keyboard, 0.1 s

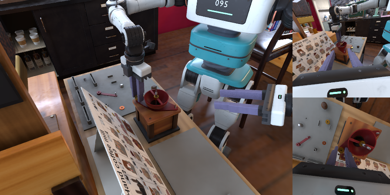R -50 524 601, 0 100 0, 62 0 -78, 28. L 226 417 456, -82 29 49, 51 1 86, 54. Base. Camera 1455, -2 66 75, 100 3 0

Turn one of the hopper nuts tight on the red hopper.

R> q11
